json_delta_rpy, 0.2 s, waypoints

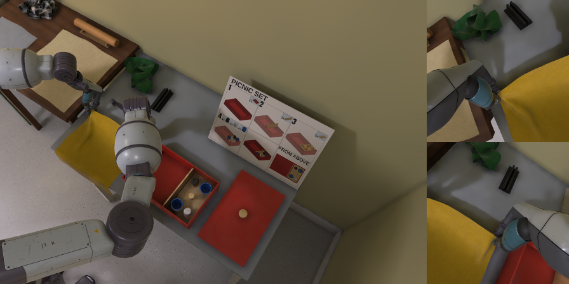R 696 -161 44, -53 8 -85, 85 1 -53, 0, tips 20 49 153, 29 61 154, 7 58 153. L 692 91 40, -53 -8 -84, -85 0 53, 0, tips 16 -53 152, 30 -60 154, 6 -65 156. Base. Camera 327 -746 1287, 38 23 -90, 54 -84 1

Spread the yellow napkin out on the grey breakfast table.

{"right": {"position": {"x": 0.8, "y": -0.3, "z": 0.5}, "thumb": {"thumb_x": 5.0, "thumb_y": 28.8, "thumb_z": -12.2}, "index": {"index_x": -0.9, "index_y": -20.2, "index_z": -9.3}, "middle": {"middle_x": -0.1, "middle_y": -7.4, "middle_z": -4.0}}, "left": {"position": {"x": -0.1, "y": -0.5, "z": 0.2}, "rotation": {"roll": 0.0, "pitch": 0.0, "yaw": 0.1}, "thumb": {"thumb_x": 8.4, "thumb_y": -26.7, "thumb_z": -11.5}, "index": {"index_x": -1.9, "index_y": 19.2, "index_z": -8.8}, "middle": {"middle_x": 0.9, "middle_y": 11.3, "middle_z": -6.0}}, "base": {"forward": 0.1, "left": -0.1, "turn_left": 0.0}}
